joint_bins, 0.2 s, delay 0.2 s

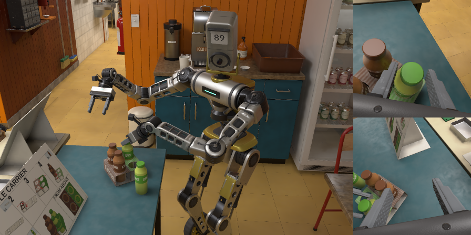R joints 39 49 -3 98 -106 84 -18, 542 -332 1071, 63 43 -64, 57 -82 0, 65. L joints 61 6 -67 84 -115 54 -8, 477 -176 952, 20 -74 -64, -97 -26 0, 47. Torso joints 409. Base. Camera 1194 1021 1744, -58 -68 -44, -76 65 1

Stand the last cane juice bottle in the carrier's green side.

128 128 128 128 128 128 128 152 130 133 130 135 130 132 131 151 128 128 128 128
